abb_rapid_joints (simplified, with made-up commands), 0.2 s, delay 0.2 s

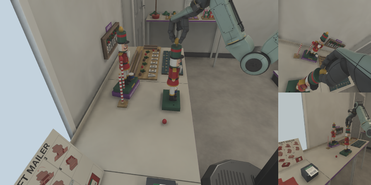R joints 26 22 121 -3 -106 3, 577 -229 415, 1 0 -100, 86 -50 1, 17, tips 20 38 148, 31 73 150, 8 74 149, -13 52 67. Torso joints 841. Base. Camera 574 656 739, 19 -77 -61, -98 -21 -3
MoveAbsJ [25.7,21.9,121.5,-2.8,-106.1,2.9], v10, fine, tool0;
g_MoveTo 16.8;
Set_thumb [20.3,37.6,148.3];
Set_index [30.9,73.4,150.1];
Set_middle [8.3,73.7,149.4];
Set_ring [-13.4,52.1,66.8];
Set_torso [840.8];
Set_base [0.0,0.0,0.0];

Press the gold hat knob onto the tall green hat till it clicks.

MoveAbsJ [25.8,21.5,121.2,-2.7,-105.4,2.9], v10, fine, tool0;
g_MoveTo 1.3;
Set_thumb [21.4,48.8,145.2];
Set_index [29.3,67.1,148.1];
Set_middle [8.3,68.4,147.2];
Set_ring [-13.5,52.1,66.8];
